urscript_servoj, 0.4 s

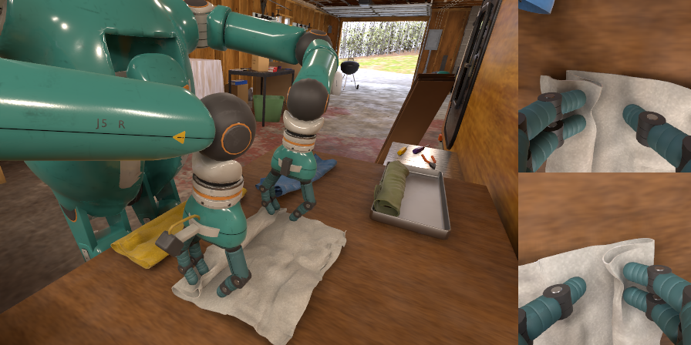R joints 72 53 -74 102 83 -82 -115, 410 -167 826, -12 0 -99, -99 1 12, 30, tips 0 -24 145, 12 23 147, -12 23 146. L joints 82 39 -83 95 -94 78 72, 412 66 824, -12 0 -99, 99 -1 -12, 30, tips 0 24 146, 12 -23 147, -12 -23 147. Torso joints 481. Base. Camera 624 -394 1138, -47 78 -41, 85 53 3
servoj([1.2583, 0.9181, -1.2897, 1.7823, 1.4507, -1.4349, -2.0155]) # right
rq_move(193) # right
set_thumb([0.000, -0.024, 0.145]) # right
set_index([0.012, 0.023, 0.147]) # right
set_middle([-0.012, 0.023, 0.146]) # right
servoj([1.4357, 0.6737, -1.4477, 1.6595, -1.6338, 1.3554, 1.2635]) # left
rq_move(194) # left
set_thumb([0.000, 0.024, 0.146]) # left
set_index([0.012, -0.023, 0.147]) # left
set_middle([-0.012, -0.023, 0.147]) # left
set_torso([0.481])
set_base([0.000, 0.000, 0.0000])

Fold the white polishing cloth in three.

servoj([1.2632, 0.9959, -1.2864, 2.0147, 1.2736, -1.4023, -1.8299]) # right
rq_move(187) # right
set_thumb([0.000, -0.026, 0.145]) # right
set_index([0.012, 0.025, 0.147]) # right
set_middle([-0.012, 0.025, 0.146]) # right
servoj([1.4758, 0.7382, -1.4685, 1.8979, -1.8258, 1.3336, 1.4892]) # left
rq_move(187) # left
set_thumb([0.000, 0.026, 0.146]) # left
set_index([0.012, -0.025, 0.147]) # left
set_middle([-0.012, -0.025, 0.147]) # left
